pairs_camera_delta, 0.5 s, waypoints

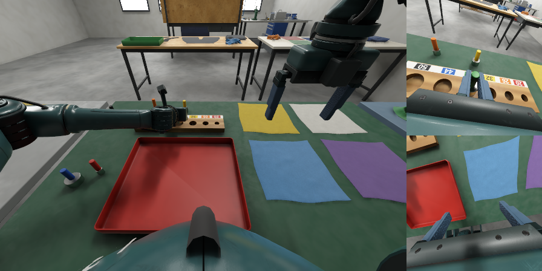R 201 -47 301, 0 73 68, 100 0 0, 110. L -110 -105 610, 5 -27 96, 100 3 -4, 15. Base. Head 0 43. Camera 429, 0 -73 -68

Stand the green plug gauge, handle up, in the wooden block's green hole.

R: position x=+0 y=+0 z=+0 | L: position x=-1 y=+5 z=+3 rotation rx=+0.2 ry=+0.1 rz=+0.0 grip=-6 | base forward=+0 left=+0 turn_left=+0.0
